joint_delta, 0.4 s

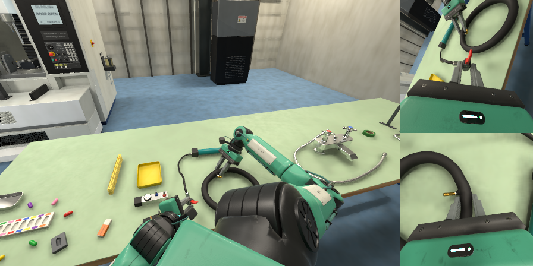R joints -39 47 54 89 -87 93 -88, 279 -678 22, 33 48 -81, 83 -56 1, 28. L joints 45 -13 -87 95 -151 45 -35, 296 -403 101, 4 -88 -47, -59 36 -72, 20. Torso joints 628. Camera 92 -84 640, 37 -75 -54, -90 -44 0

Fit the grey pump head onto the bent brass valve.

R496492499526498496518491 L500501500501499500500480
